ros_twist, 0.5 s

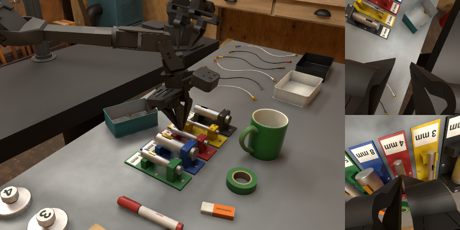R 499 -48 52, 25 3 -97, -11 99 1, 3. L 350 142 160, -1 -39 -92, -97 -23 10, 28. Camera 885 -531 476, -55 64 -54, 76 65 1

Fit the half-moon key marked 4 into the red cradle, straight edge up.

right_twist: {linear: {x: -0.006, y: -0.005, z: -0.006}, angular: {x: -0.02, y: 0.03, z: 0.00}}
right_gripper: {position: 0.018}
left_twist: {linear: {x: 0.000, y: 0.000, z: 0.000}, angular: {x: 0.00, y: 0.00, z: 0.00}}
left_gripper: {position: 0.028}
